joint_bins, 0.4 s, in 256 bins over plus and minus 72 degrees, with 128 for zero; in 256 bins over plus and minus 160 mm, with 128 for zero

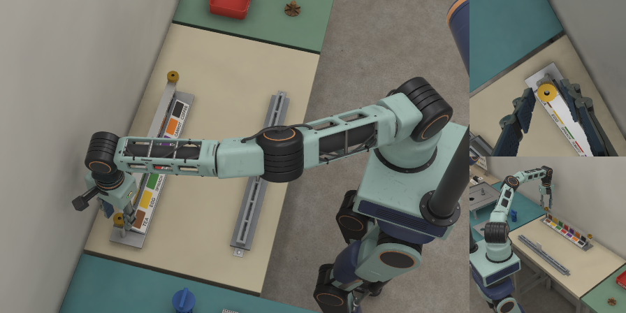R joints -52 75 -61 48 58 80 113, 604 352 965, 0 -1 -100, 98 -21 0, 45. Torso joints 435. Base. Camera 122 1053 2585, 15 -50 -85, -94 -33 3

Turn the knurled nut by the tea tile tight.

125 122 122 131 129 133 126 84 128 128 128 128
